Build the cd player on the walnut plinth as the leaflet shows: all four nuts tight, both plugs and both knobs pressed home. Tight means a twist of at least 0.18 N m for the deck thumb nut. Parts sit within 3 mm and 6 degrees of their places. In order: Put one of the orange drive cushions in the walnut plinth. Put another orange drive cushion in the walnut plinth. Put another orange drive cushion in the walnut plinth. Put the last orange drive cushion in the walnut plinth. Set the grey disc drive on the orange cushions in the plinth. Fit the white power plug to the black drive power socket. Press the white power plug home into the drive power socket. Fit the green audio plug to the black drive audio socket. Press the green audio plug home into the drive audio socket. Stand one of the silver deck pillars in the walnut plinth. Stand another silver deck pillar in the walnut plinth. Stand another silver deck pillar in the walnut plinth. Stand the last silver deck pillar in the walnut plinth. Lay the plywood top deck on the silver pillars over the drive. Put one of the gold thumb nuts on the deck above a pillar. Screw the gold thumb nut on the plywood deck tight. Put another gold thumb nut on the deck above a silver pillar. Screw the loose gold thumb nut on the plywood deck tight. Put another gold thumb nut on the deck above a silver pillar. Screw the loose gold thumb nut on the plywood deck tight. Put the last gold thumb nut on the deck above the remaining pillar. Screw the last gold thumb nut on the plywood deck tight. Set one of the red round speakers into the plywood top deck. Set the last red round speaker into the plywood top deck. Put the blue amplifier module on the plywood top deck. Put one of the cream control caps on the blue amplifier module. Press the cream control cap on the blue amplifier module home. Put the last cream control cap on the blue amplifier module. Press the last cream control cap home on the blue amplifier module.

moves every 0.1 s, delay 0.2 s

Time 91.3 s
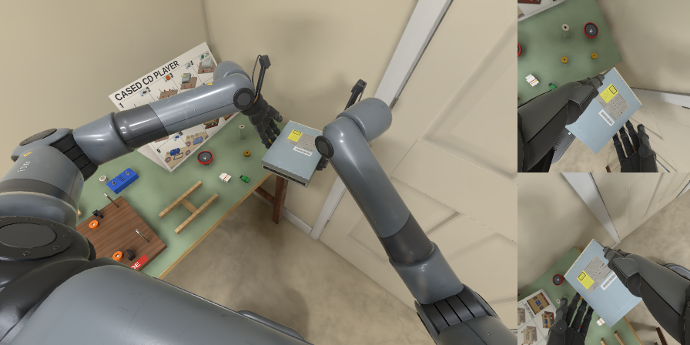C553 R529612365430543556556583506028t558603574i533643596m506653602r478644597e578609259 L522612369587539471521415451027t558397574i533358598m506348603r478357598e413578314

Rr501491509 Lm499514512 B500500505
Rr501492508 Lm499513511r501508508 B500500503
Li499509509m499512510
Rm500485514 Li499509508m499510509 B500500502
Rr501491509 Lm499509508r501507507 B500500503
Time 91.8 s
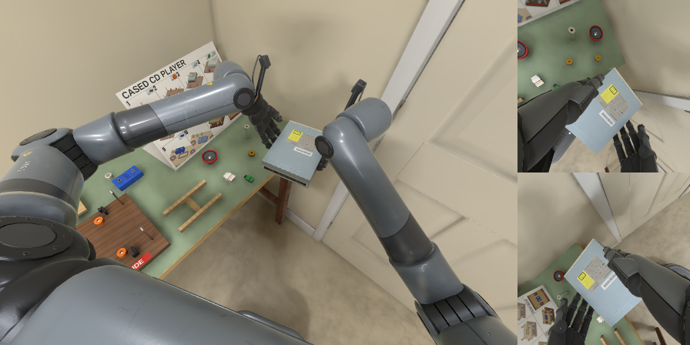C553 R529612365430543556556583506029t558603574i533644596m506653600r478645596e578609259 L522612369587539471522415451026t558397574i533359598m506349604r478358599e413578314

Rm500484515 Lm499508507r501506507 B500500506
Ri498486513r501490510 Li499508508m499507506r501506506 B500500508
Lm499506505 B500500510
Rm500484515 Lm499506504r501507507 B500500512
Lm499506505r501507507 B500500514
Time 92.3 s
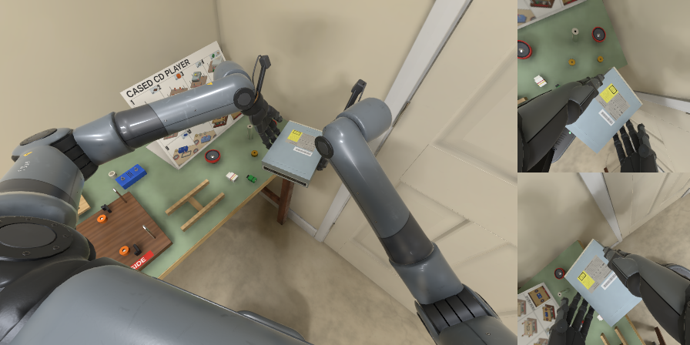C553 R529612365430543556556583507028t558603574i533643596m506653601r478645597e578609259 L522612369587539471521415452028t558397574i533357597m506347602r478356598e413578314

Ri498487512 Lm499505504 B500500515
Lm499506505r501509510 B500500515
Lm499509508 B500500516
Li498513513m499510509r502511512 B500500517
Ri498488511 Li498514514m499508509 B500500517
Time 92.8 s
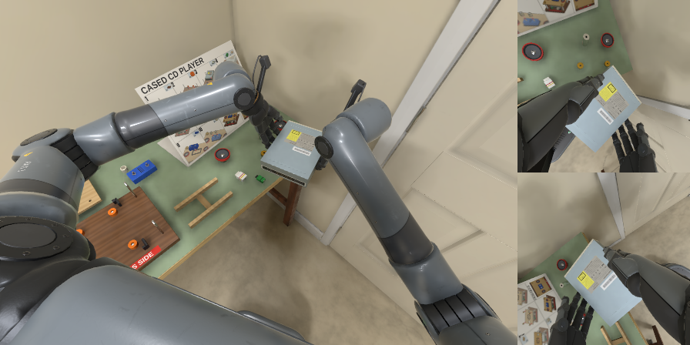C553 R528611365429543556555583507028t558603574i533642597m506652602r478644598e578609259 L522612368588538470521415452030t558397574i534354593m506345597r478353594e413578315

Ri498488511m500486514r501492508 Lm499508510r502512513 B500500517
Li498515514m499508510 B500500517
Li498515515m499509510r502512513 B500500517
Rm500487513 Lm499509510r502512513 B500500515
Ri498489511m500485514r501492507 Lm499509510 B500500514
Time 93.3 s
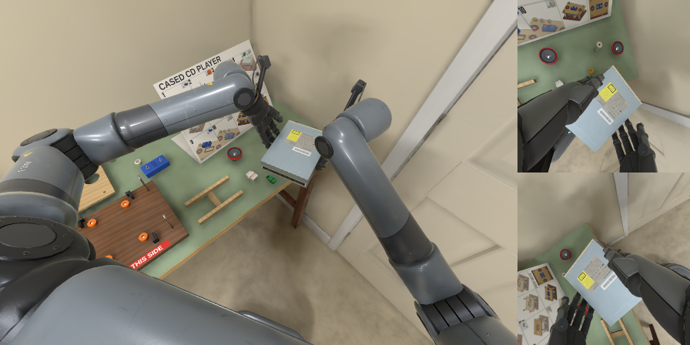C553 R528612365429543556555583507028t558603574i533642597m506653602r478644598e578609259 L522612369588538470521415452030t558397574i534355594m506345598r478354595e413578315

Li498515515m499509511r502514513 B500500512
Rm500484514 Li498516515m499510511r502514513 B500500511
Li498516515m499509510r502514513 B500500509
Rm500485513r501493508 Li498516515m499510510 B500500507
Lm499510510 B500500505
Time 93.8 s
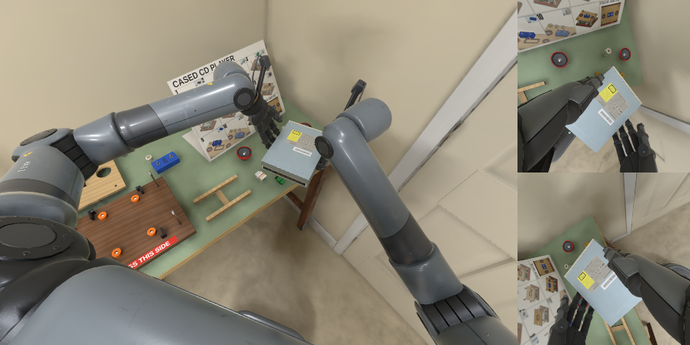C553 R529612365429543556556583507028t558603574i533643596m506653602r478644597e578609259 L522612369587538470521415452029t558397574i533357595m506346600r478355596e413578314

Lm499510510 B500500503
Rr501491509 Lm499510510r502513512
Lm499510510 B500500502
Lm499510511r502513513 B500500503
Ri498487512 Li498515514m499510511 B500500506
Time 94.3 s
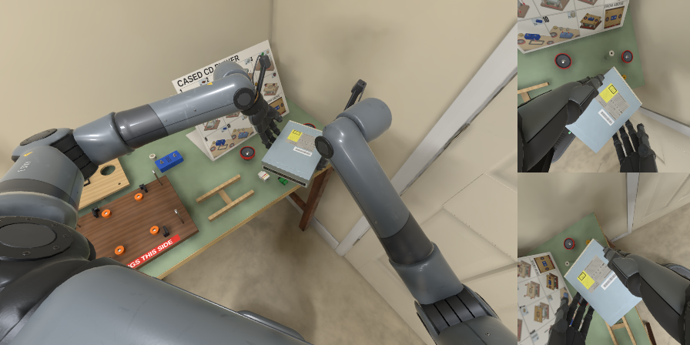C553 R529612365429543556556583506029t558603574i533643596m506653601r478644597e578609259 L522612369587539471521415452028t558397574i533357596m506347601r478356597e413578314

Li498515514m499510510 B500500508
Rm500485514 Li498515514m499510510r502512512 B500500511
Lm499510510r502512512 B500500512
Lm499509510 B500500514
Lm499509510r502511511 B500500515
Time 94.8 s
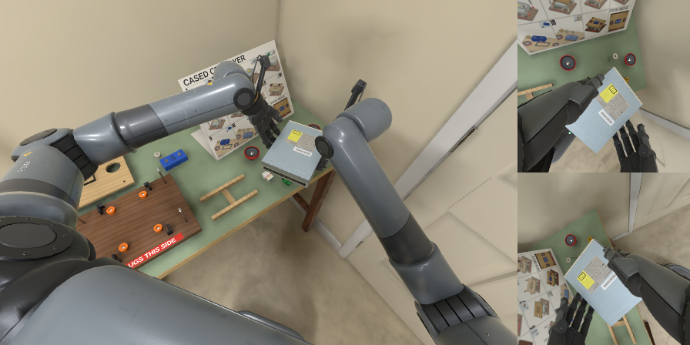C553 R529612365430543556556583506028t558603574i533643596m506653601r478644597e578609259 L522612369587539471521415452027t558397574i533358597m506347602r478356598e413578314

Lm499510510 B500500516
Li498515513m499509509r502511511 B500500516
Lm499509509 B500500517
Lm499509509r502511510 B500500517
Rm500485515 Lm499509509 B500500517
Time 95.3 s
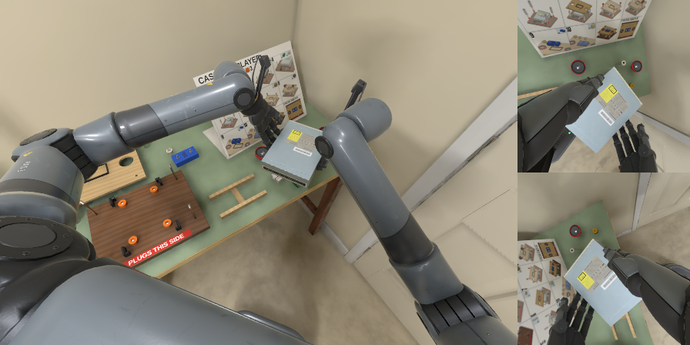C553 R529612365430543556556583506028t558603574i533643596m506653601r478644597e578609259 L522612369587539471521415452028t558397574i533358597m506347601r478356597e413578315

Ri498487512r501492509 Li498514513m499509509 B500500517
Ri498487512 Li498514513m499510509r502512511 B500500516
Ri498487512m500486514 Li498514513m499510509 B500500515
Ri498487512m500485514r501492508 Li498514513m499510509r502512511 B500500514
Rr501493508 Li498514513m499510510 B500500513
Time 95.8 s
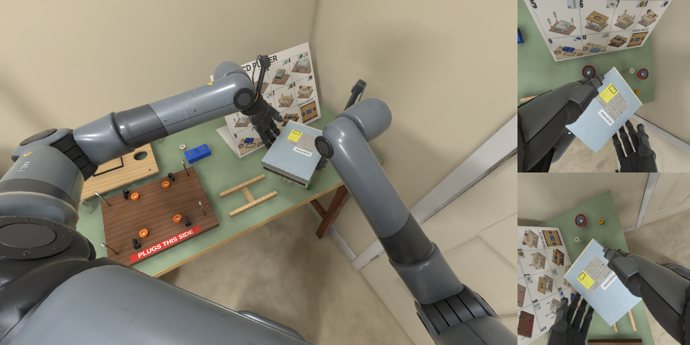C553 R529612365429543556556583506028t558603574i533643596m506653601r478644597e578609259 L522612369587539471521415451028t558397574i533358597m506347601r478356597e413578315

Rm500484515r501493507 Lm499511511r502511511 B500500511
Rm500485514r501492508 Lm499511511 B500500508
Ri498487513r502489510 Lm499511511 B500500506
Rr501492508 Lm499511511 B500500505
Rm500486513 Li498514513m499511511
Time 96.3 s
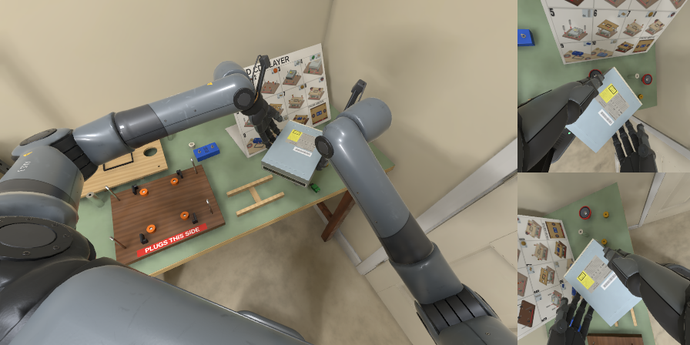C553 R529612365429543556556583506028t558603574i533643596m506653601r478644597e578609259 L522612369587539471521415451028t558397574i533358597m506347601r478356597e413578314

Rm500487512 Lm499511511 B500500502
Lm499511511 B500500502
Rm500486513 Lm499511511 B500500503
Lm499511511 B500500506
Lm499511511 B500500509
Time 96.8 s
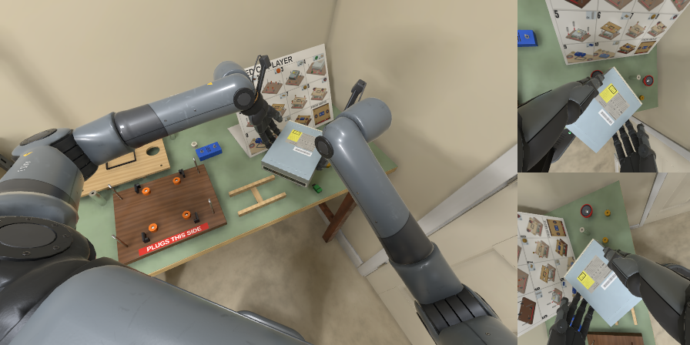C553 R529612365429543556556583506029t558603574i533643596m506653601r478644597e578609259 L522612369587539471521415452028t558397574i533357597m506347601r478356597e413578314

Li498513513m499511511 B500500511
Lm499511511 B500500512
Lm499511512 B500500513
Rm500485513 Li498513512m499511512 B500500515
Ri498486513 Li498514513m499511512 B500500516
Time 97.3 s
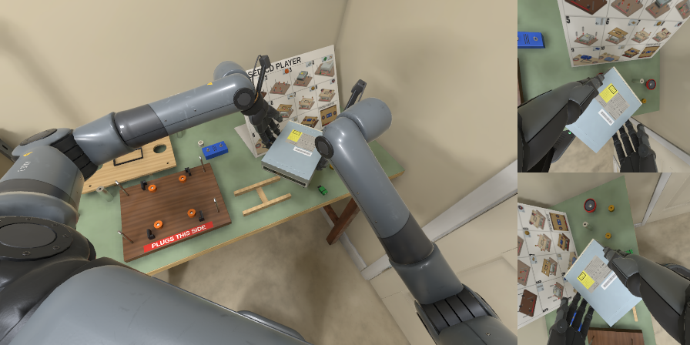C553 R529612365429543556556583506029t558603574i533643596m506653601r478644597e578609259 L522612369587539471521415452028t558397574i533357596m506347601r478356597e413578314

Lm499510510 B500500517
Rm500485514 Li498513512m499510510 B500500517
Rm500484514 Li498513512m499510511 B500500517
Ri498486512m500486514 Li498513512m499510510 B500500517
Ri498486512m500484514 Lm499510510 B500500516
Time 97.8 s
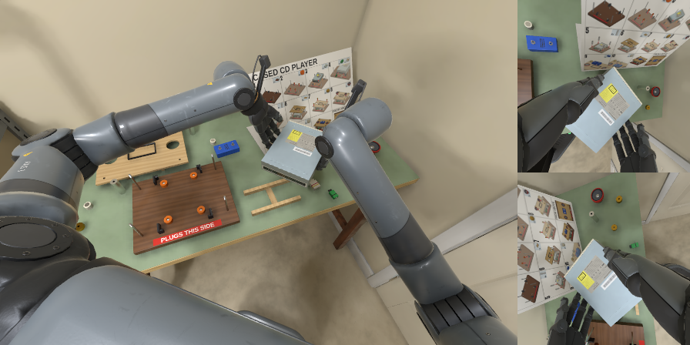C553 R529612365430543556556583506028t558603574i533643596m506653601r478644597e578609259 L522612369587539471521415452028t558397574i533357596m506347601r478356597e413578315

Ri498486512 Lm499512512r502512511 B500500516
Ri498486513m500485514 Li498513512m499510510 B500500515
Rm500484515 Lm499510510 B500500514
Li498512511m499510509r502510509 B500500512
Ri498485514m500485515 Lm499509508 B500500511
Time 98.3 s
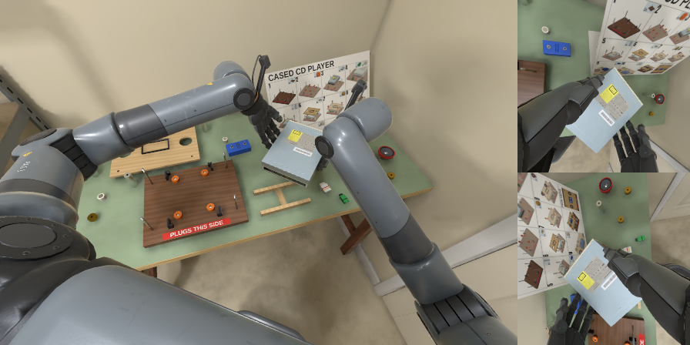C553 R529612365430543556556583506028t558603574i533642596m506653601r478644597e578609259 L522612369587539471521415452027t558397574i533358598m506348603r478357598e413578314

Li498511510m499509508 B500500509
Li498511510m499509508 B500500507
Ri498486513m500486514 Li498511510m499508507 B500500505
Rm500484514 Lm499507505
Li498510510m499506504
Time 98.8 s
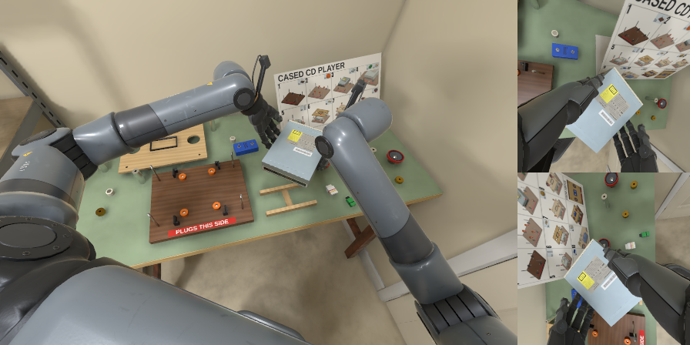C553 R529612365430543556556583506028t558603574i533643596m506653602r478644597e578609259 L522612369587539471522415452027t558397574i533358598m506348603r478357598e413578314

Lm499505504r502509509 B500500501
Ri498486513m500485513 Li498511511m499506505 B500500504
Lm499505504 B500500507
Li498513513m499505505 B500500509
Lm499505505 B500500511
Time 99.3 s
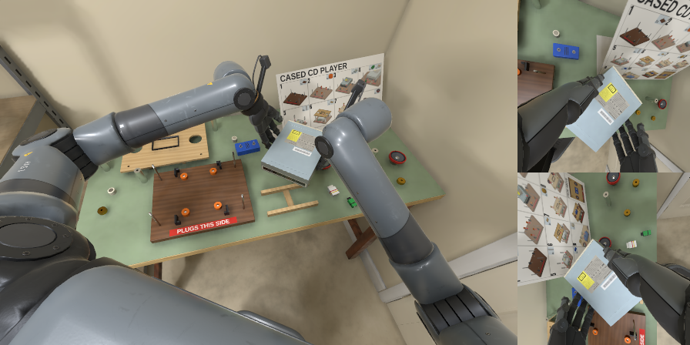C553 R528612365429543556556583507028t558603574i533642597m506652602r478644597e578609259 L522612368587539470521415452029t558397574i534356595m506346599r478355595e413578314

Ri498487513m500485514 Li498514514m499508509r502512513 B500500512
Ri498487513 Li498515514m499508509r502512513 B500500514
Rr501492507 Li498515515m499509510r502513513 B500500515
Ri498487512m499485514 Li498515515m499509510 B500500516
Ri498486513 Li498516515m499509510 B500500517
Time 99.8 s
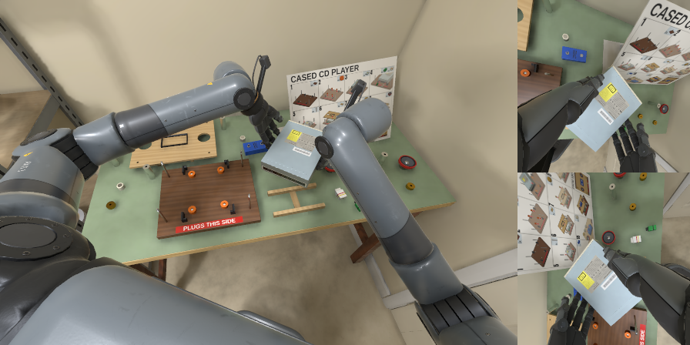C553 R528612365429543556555583507028t558603574i533643597m506653601r478644597e578609259 L522612369587538470521415452029t558397574i534356595m506346599r478354595e413578315

Ri498487512 Lm499509510r502513513 B500500517
Ri498488512m499486514 Lm499509510r502513513 B500500517
Rr501493508 Lm499507508 B500500517
Ri498488511r501493508 Li498516514m499508509 B500500516
Ri498489511m499486513 Lm499510510r502512512 B500500516
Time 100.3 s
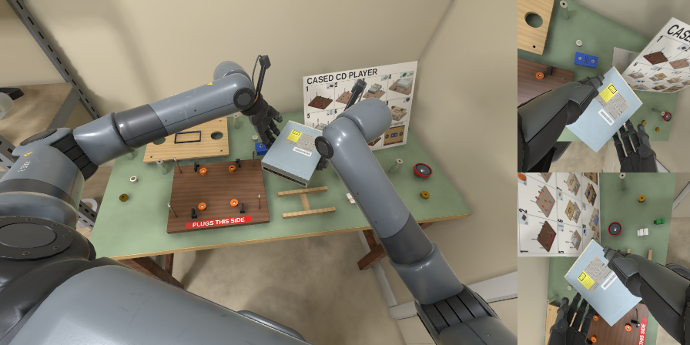C553 R529612365430543557556583507029t558603574i533643596m506653601r478644596e578609259 L522612369587539471521415452028t558397574i533357596m506347601r478356597e413578315

Rm499485514r501491509 Lm499509510r502512512 B500500514
Ri498487512 Lm499509510 B500500513
Ri498487512 Lm499509509r502511511 B500500512
Ri498487512 Lm499509509r502511510 B500500510
Ri498487512m499484514r502491509 Li498515514m499509509r502512511 B500500508
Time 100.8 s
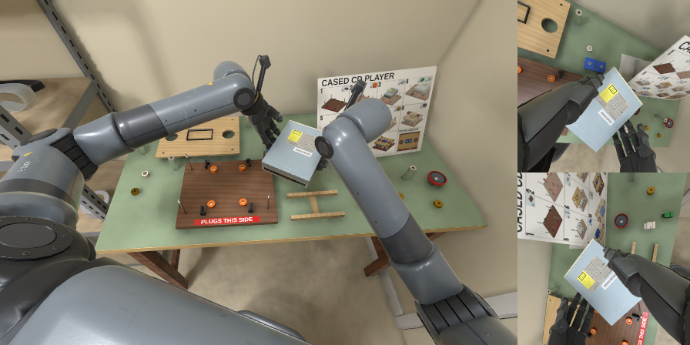C553 R529612365430543556556583507029t558603574i533643596m506654601r478645596e578609259 L522612369587539471521415452028t558397574i533358597m506347601r478356598e413578314

Ri498487512 Li498515514m499509509r502511510 B500500506
Ri498487512 Lm499509509
Ri498487512r502491509 Li498515513m499509509 B500500501
Ri498487512 Lm499509509 B500500501
Ri498487512m499485514 Lm499509509 B500500503
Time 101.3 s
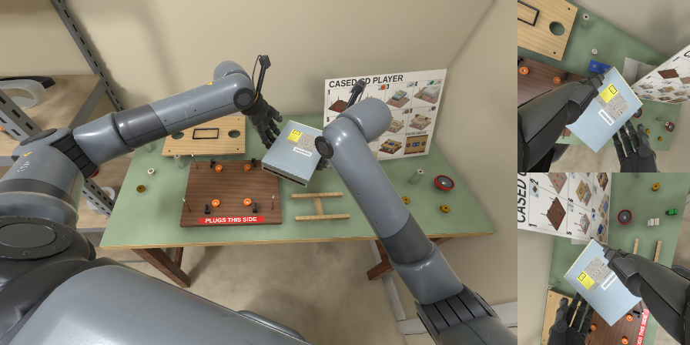C553 R529612365430543556556583506028t558603574i533642596m506653601r478644597e578609259 L522612369587539471521415452028t558397574i533358597m506347601r478356597e413578314

Li498514513m499509509 B500500505
Rr502491510 Lm499509509 B500500508
Lm499509509 B500500510
Rr501491509 Lm499509510 B500500512
Ri498487513r501492509 Lm499509510 B500500513
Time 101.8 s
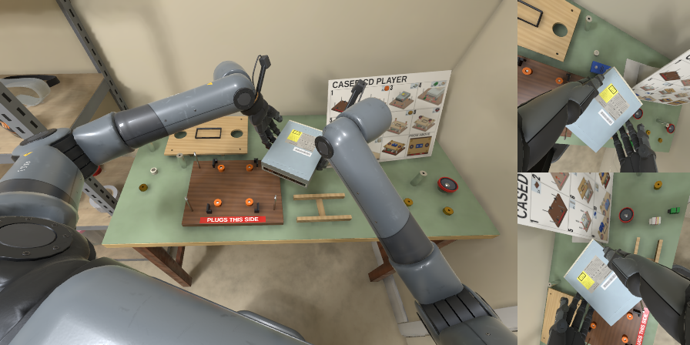C553 R529612365430543556556583506028t558603574i533642596m506653601r478644597e578609259 L522612369587539471521415452028t558397574i533357596m506347601r478356597e413578314

Rr501492508 Lm499509510r502511511 B500500515
Lm499509509r502511511 B500500516
Rr502489511 Lm499510510r502511511 B500500517
Ri498487512r501491508 Lm499510510r502511511 B500500517
Ri498487512r501492508 Lm499510510r502511511 B500500517
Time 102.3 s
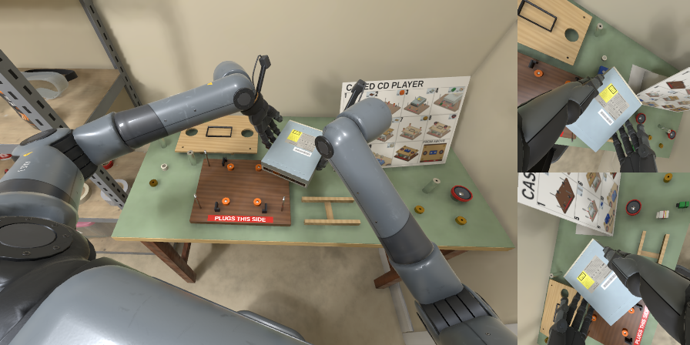C553 R529612365429543556556583506028t558603574i533643596m506653601r478644597e578609259 L522612369587539471521415451028t558397574i533357596m506346601r478356597e413578315

Ri498487512 Lm499510510r502511511 B500500517
Ri498487512 Li498515514m499510510r502511511 B500500516
Ri498487512 Li498515514m499510510r502511511 B500500516
Ri498487512 Li498515514m499510510r502511511 B500500515
Ri498487512 Li498515514m499510510r502511511 B500500514
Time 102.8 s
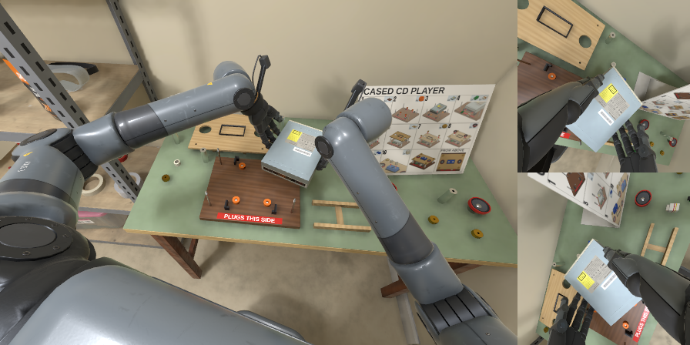C553 R529612365430543556556583506028t558603574i533643597m506653601r478644597e578609259 L522612369587539471521415452028t558397574i533357596m506347601r478356597e413578315

Ri498487512 Li498515514m499510510r502511511 B500500512
Ri498487512m499486514 Li498515514m499510510r502511511 B500500511
Ri498487512 Li498515514m499510510r502511511 B500500509
Ri498487512 Li498515514m499510510r502511511 B500500507
Li498515514m499510510r502511511 B500500505
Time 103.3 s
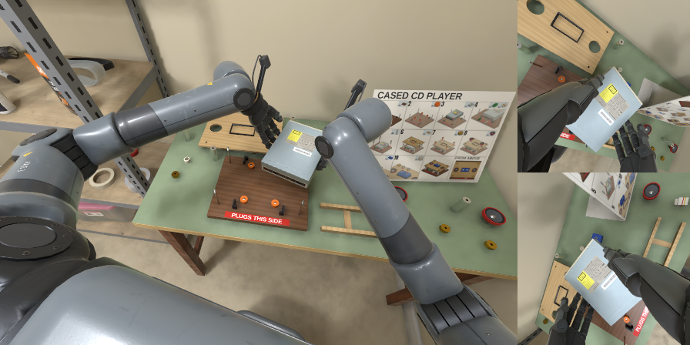C553 R529612365430543556556583506028t558603574i533643596m506653601r478644597e578609259 L522612369587539471521415452028t558397574i533357596m506347601r478356597e413578314

Lm499510511r502511511
Lm499510511r502511511 B500500502
Li498515514m499511511r502511511 B500500505
Ri498487513m499485514 Li498515514m499511511 B500500507
Ri498487513m499485514 Lm499511511
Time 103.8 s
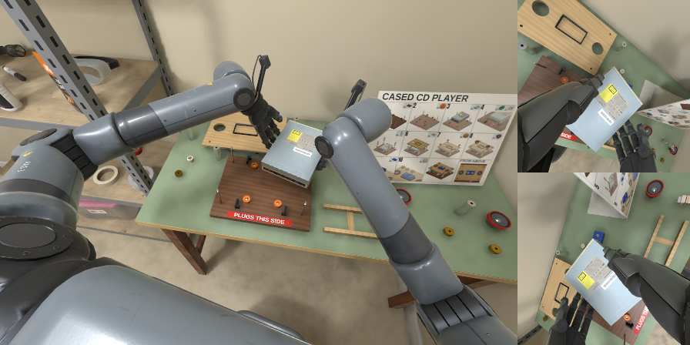C553 R529612365429543556556583506028t558603574i533643596m506653601r478644597e578609259 L522612369587539471521415452028t558397574i533357596m506347601r478356597e413578314

Ri498487513m499485514 Lm499510509r502511511
Ri498487513m499486513 Lm499510509r502511511
Ri498487512m499486513 Lm499510510
Rm499486513 Li498514513m499510510r502511510
Ri498488512 Li498514513m499510510r502511510
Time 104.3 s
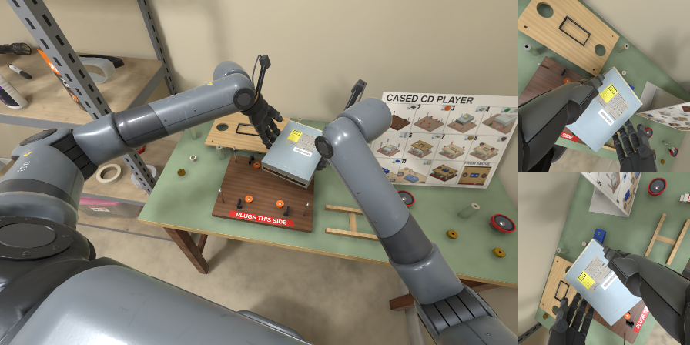C553 R529612365430543556556583506029t558603574i533643596m506653601r478644597e578609259 L522612369587539471521415452028t558397574i533357597m506347601r478356597e413578314

Ri498487512 Lm499510510r502511510
Lm499510510r502511510
Ri498486513m499485514 Li498514513m499510510r502511510
Ri498486513 Li498514513m499510510r502511511
R498499498500499500500i498486513 L498499498500499500500i498514513m499510510r502512511
R493500496500498500500i498486513r502491508 L493500495500498500500i498514513m499510510r502512511
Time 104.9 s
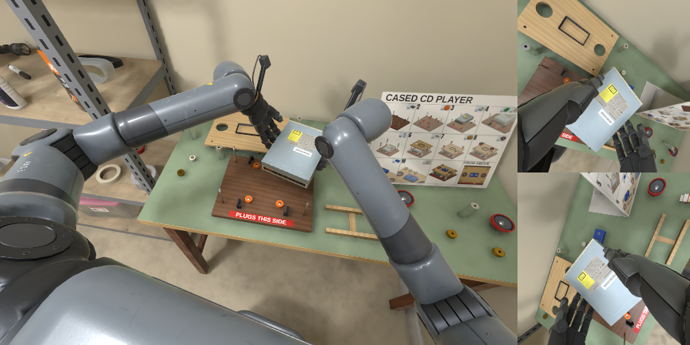C553 R529612365429543556556583506028t558603574i533643596m506653601r478644597e578609259 L522612369587539471521415452028t558397574i533357597m506347601r478356597e413578314

R484502494502494503500i498490509m499489509r501494505 L490502491499497496500i498512510m499507507r501507506
R476508492502491504500i500502499m499492506r500502498 L486508487498495495500i499501501m499506505r501504504
R478517490501492502500i501510491m500504497r499507493 L478516488498493498500i501489490m500494494r499492493
R479521490500492501500i501512489m500511491r499508493 L477520489499492499500i502487488m500491492r499490491
R480523491499491501500i501508491m500512490r499505495 L479521491499492499500i501490490m500490491
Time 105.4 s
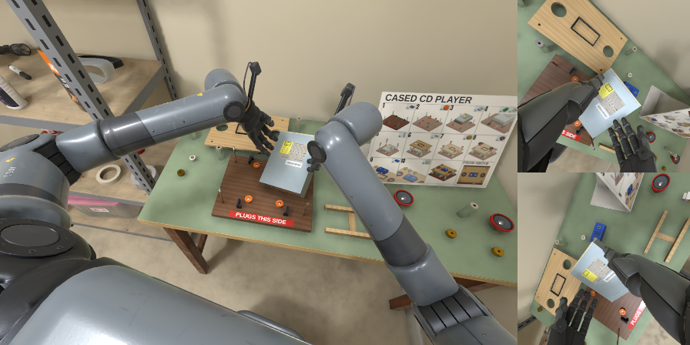C553 R522614362426544551556582510015t558603574i532632607m506638615r479638604e577610260 L516614366589539478526416453016t558397574i532370609m506358612r479367607e407578311

R480524492499490501500m500508492 L480522491499492499500m500495495r499495495
R479529491499490502500 L480522491499491499500m500498497
R480532493498490504500i500501499m500503497 L481521492498490499500i500499499m500500499
R501503506499500500500 L501502506499500500500
Rm500498502 Lm500501500
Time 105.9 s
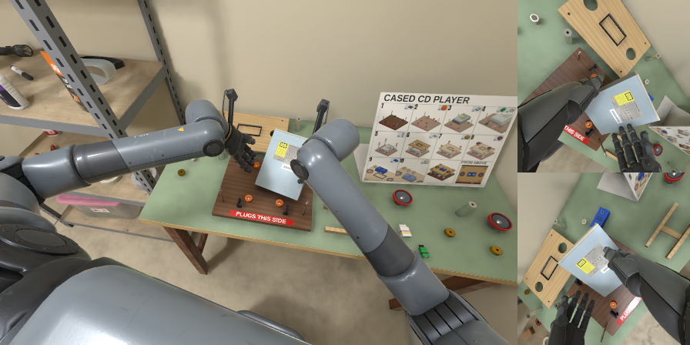C553 R512622357422548540558579519029t558603574i533642597m506655599r478644597e575612260 L505625361592538492532415458027t558397574i533358597m506348603r478356597e397579302

L508497509500503501500m500501500
R504504500 L503500499m500501500
Rm500499500 Lm500495494
R501504501501499504500
Rm500499501 L501503504502503498500
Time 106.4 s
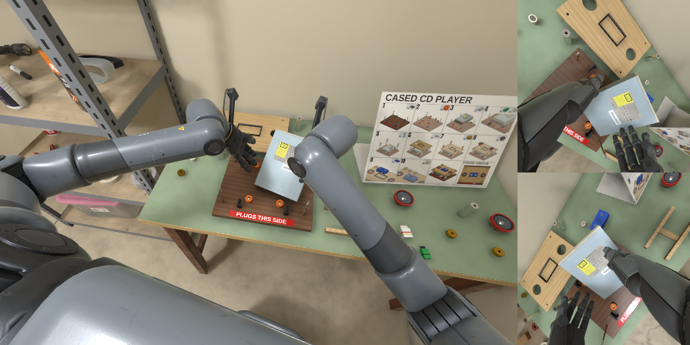C553 R513620357424550541560578516028t558603574i533643596m506653601r478644597e574611260 L506624361592538490531415458024t558397574i533357596m506354609r478356597e397579300

Rm500501500 L503504505506506496500
L504504506508508495500
Rm500500501 L504504506509509494500m500501500
L506505505509509494500
L508506504509509495500m500497496
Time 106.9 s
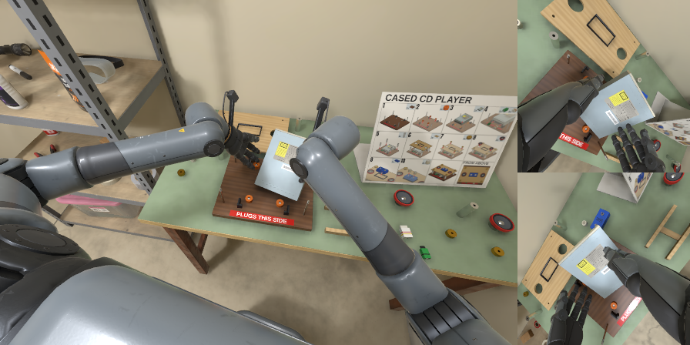C553 R513620357423549541559579517028t558603574i533643596m506653601r478644597e575611258 L507625362593534485521418448026t558397574i533357596m506350605r478356597e397580300

R501503502m500501499 L509504503506506496500
L509502501502503498500m500494493
L506501499m500496494
R501503501 L504501499500500500500m500497496
hold
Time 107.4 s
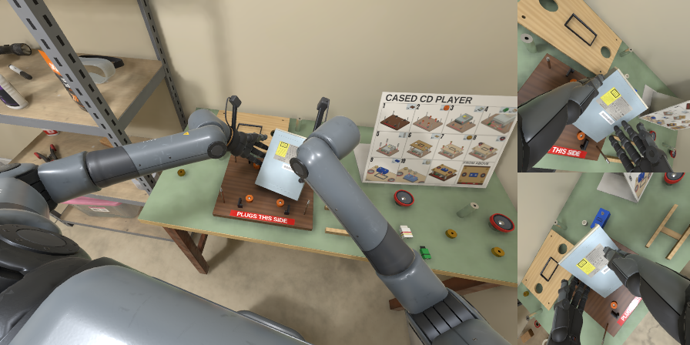C553 R514620357423548541558579517028t558603574i533643596m506654601r478644597e575611258 L511627363593530477509423437027t558397574i533357596m506348603r478356597e400583300

Lm500498496
Lm500498496
Lm500498496
Lm500499496
Rm500499499 Lm500499496
L502500501500499499500
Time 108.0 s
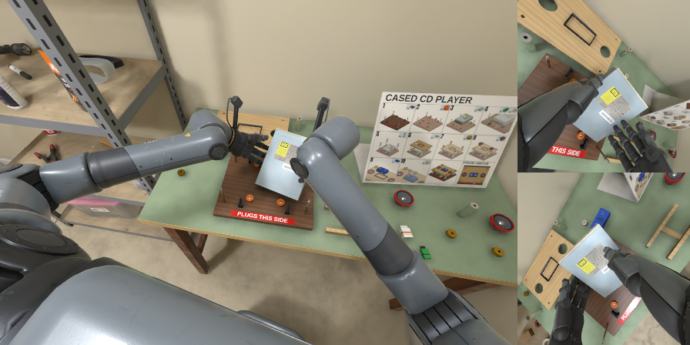C553 R513621357422548541558579517029t558603574i533643596m506654601r478644597e575612258 L512627363593530478510423437028t558397574i533357596m506347602r478356597e400583300

R504500497502500501500m500500498 L502499501m500500501
R506497493505501502500m500498500 L500499501m500500502
R511496491508502503500m500498501 Lm500501503
R515496490511503504500m500498503
R517497489513504504500
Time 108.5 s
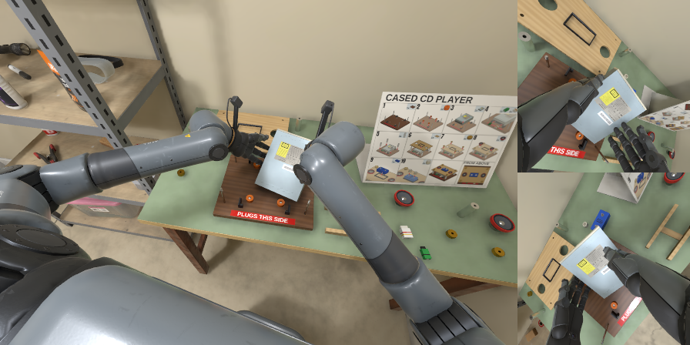C553 R515620355422545544557579520028t558603574i533643596m506652600r478644597e576613255 L512627363593529479510423437028t558397574i533357596m506346600r478355597e400584299

R518499490513504504500m500500502
R515506497510503503500e508505473
R510514505506502502500m500501499
R507520511m500502499
R504520513
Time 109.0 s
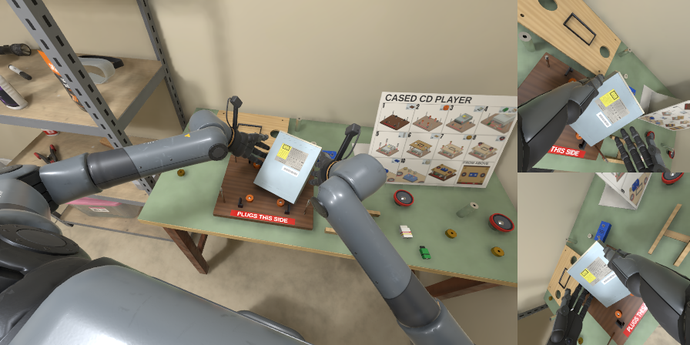C553 R524620352423530557554577533027t558603574i533643596m506651603r478644597e581618239 L512627363593529479510423437028t558397574i533357596m506347601r478356597e399584299

R499514511
R494507508m500500499
R494502504m500499500
R496501502m500496504
Ri500499502m500496504
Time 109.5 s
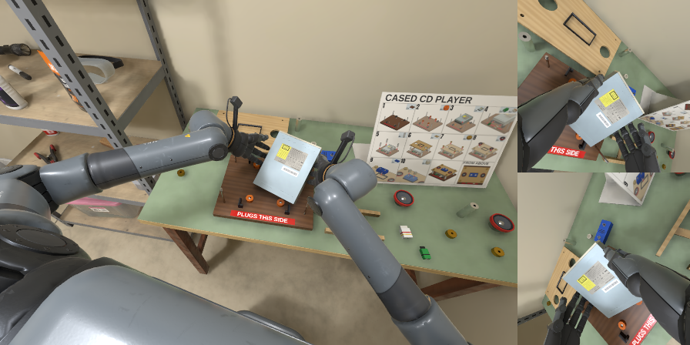C553 R524627358423529557554577533029t558603574i533644595m506654601r478644597e579618240 L512627363593529479510423437028t558397574i533357596m506347601r478355597e399584299

Rm500501498
Rm500502496
Ri500500499m500503495
Ri500502498m500502495 Lr500502502
R499499500500501501500i500501499 L501500500500502500500m500501501
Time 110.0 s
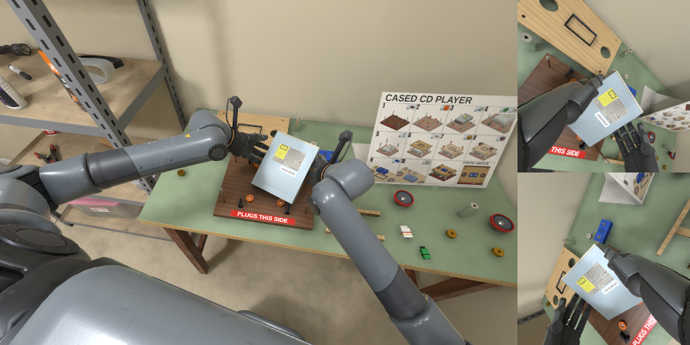C553 R524628358424530557554577533027t558603574i533643597m506652604r478644597e579618240 L512627363593530479510423437028t558397574i533357596m506347601r478355596e400584299

R498498498500504502500i500499500m500498500 L500500500499505501500
R498498497500506502500m500499498 L499499500498506502500r500502502
R497499497499506502500i500500499m500500501 L498499500499506502500r500502502
R496500499499504501500i500500501m500499502 L499499499499505501500
R496500501i500500501m500500502 L501500499
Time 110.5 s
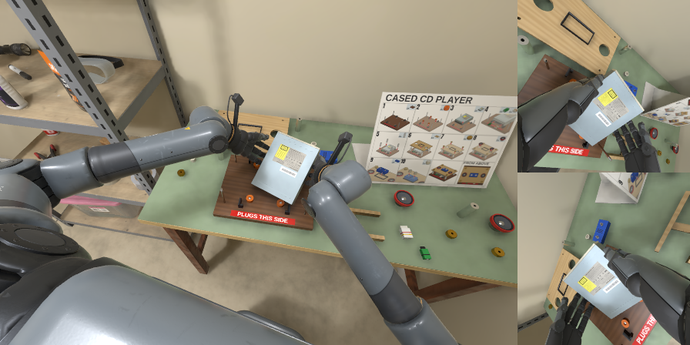C553 R523627357427528562554579529027t558603574i533642596m506652600r478644597e576619239 L511627363591531472508422438028t558397574i533357596m506347601r478356597e400582301

R495500503m500499502 L504500498r500501501
R494500504i500501499 L506500496
R492499505i500499500m500499502 L508500495
R490500505i500499501m500499502e498499506 L510500494r500502503
R489500506501499502500e498499506 L511500493m500503504
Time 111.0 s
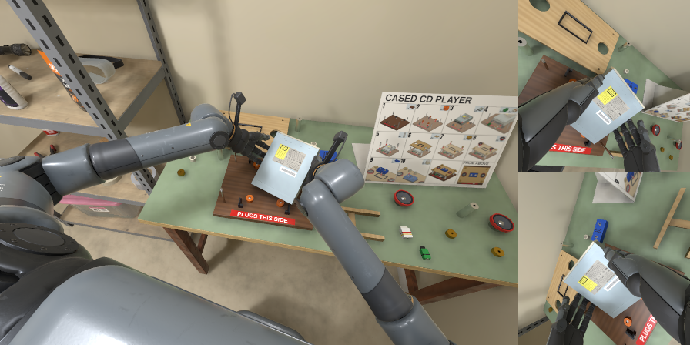C553 R521627358429529564556579526030t558603574i534645594m506655599r478646595e573620240 L512627362590533470508422437029t558397574i534356595m506345599r478355596e401582302

R489500506i500497504m500496505r500496505 L512500493i500503504m500504505r500503504
R490499505 L512500493m500505506r501505506
Ri499495506m500495507 Li499506507m500507508
Rm500494508 Li499507508m500508509
Ri499494507m500492510r501494508 Li499508509r501507508
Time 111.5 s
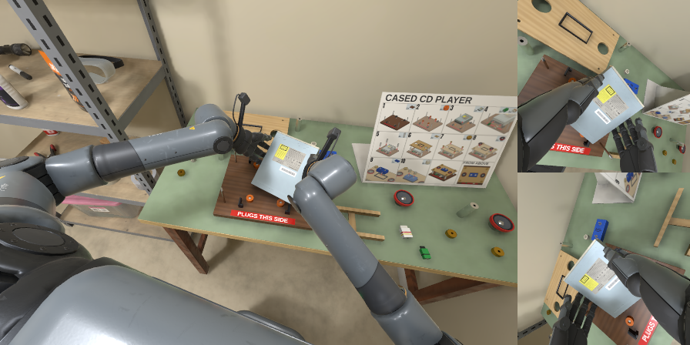C553 R519627359431532565558578523033t558603574i534647590m506658595r478648592e572619243 L513627362589536472511423437032t558397574i534353591m506343596r478352592e402582303

Ri499494508m500490512r501493508 L510500494498503495500i499507508r501507509
R491499504i499493508m500490512r501491510 L511500493r501508509
R489498505i499493509m500489512r501491510 L513499491i499507508m500508509r501508510
R488496505i499492509m500489512 L513497491r501509510
R488494505i499492509m500488513 L513495491r501510511
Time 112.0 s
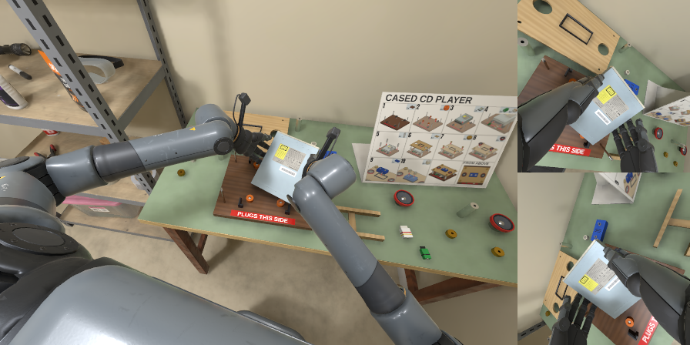C553 R520627359432533565559578522032t558603574i534646592m506657597r478647593e572619244 L513627362589537473512424436031t558397574i534354592m506344597r478353594e402582303

R488491504i499491510r501491510 L513493491i499508509m500509510
R488489503i499491510m500488513r501490511 L512491491i499509510m500510511r501511512
R487486503i499491511m500487514 L512489491i499509510m500510511r501511512
R486485503i499490511m500486514r501489512 L512488490i499509510m500510512r501512512e502498503
R486487503i499489512m500486515 L512490491i499509511m500511512
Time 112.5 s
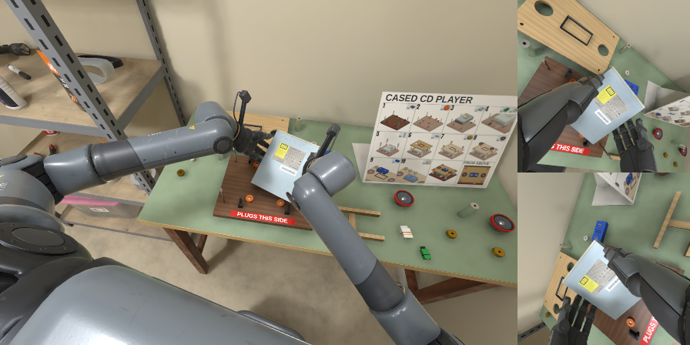C553 R520626359432534565559578522031t558603574i534646592m506656597r478647593e571619244 L513625361589537473513424436031t558397574i534354592m506344597r478353594e401582302

Ri498487514m500485515r501488512 Li499510511m500512513
R487493504m500485515r501488512 L513496490i499511512m500514515r501513513
Ri498487513m500485515r501488512 Li498513513
Ri498487513m500485515r501488512 Li498513513m500514515
Li498513513m500514514r501512512
